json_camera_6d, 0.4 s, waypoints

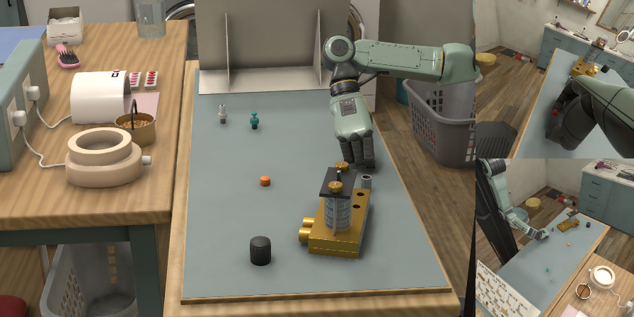R 295 14 1761, 29 87 40, -13 45 -89, 3, tips 22 38 129, 25 68 131, 8 52 90, -13 48 79. Base. Camera 808, -3 -90 -44
{"arm": {"position": [0.295, 0.014, 1.761], "rotation": [0.947, -0.210, -0.243, -0.128, 0.447, -0.885], "gripper": 0.003, "thumb": [0.022, 0.038, 0.129], "index": [0.025, 0.068, 0.131], "middle": [0.008, 0.052, 0.090], "ring": [-0.013, 0.048, 0.079]}, "base": [0.000, 0.000, 0.000]}

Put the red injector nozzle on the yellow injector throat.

{"arm": {"position": [0.295, 0.012, 1.760], "rotation": [0.948, -0.207, -0.240, -0.129, 0.439, -0.889], "gripper": 0.000, "thumb": [0.023, 0.043, 0.126], "index": [0.026, 0.064, 0.128], "middle": [0.008, 0.051, 0.086], "ring": [-0.013, 0.048, 0.075]}, "base": [0.001, 0.000, 0.000]}
